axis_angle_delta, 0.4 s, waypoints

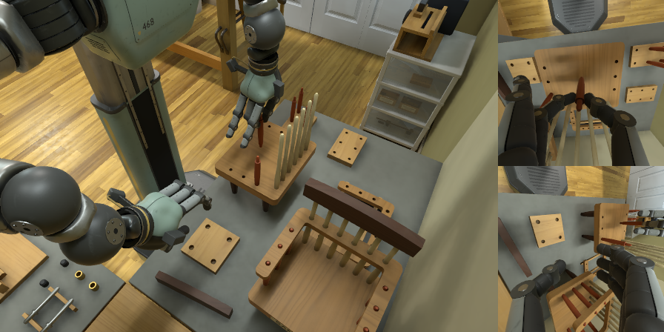R 428 -319 263, 0 64 -77, 0 77 64, 46, tips 0 -32 145, 23 32 146, 0 32 146, -23 31 146. L 409 -22 264, 0 0 -100, 19 98 0, 8, tips 0 12 144, 23 -83 143, 0 -14 146, -23 -83 143. Base. Camera 694 -523 823, -33 52 -79, 84 54 0

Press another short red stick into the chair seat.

right position: 0.0 0.0 -0.1; gripper: 4.7; thumb: 0.0 0.0 0.0; index: 0.0 0.0 0.0; middle: 0.0 0.0 0.0; ring: 0.0 0.0 0.0
left position: 1.0 -7.4 0.1; rotation: -0.08 -0.05 1.00 9.0; gripper: 0.0; thumb: 0.0 -1.3 -0.6; index: 0.0 -0.5 -0.3; middle: 0.0 2.1 -1.0; ring: 0.0 -0.5 -0.3
base: 0.0 0.0 0.0
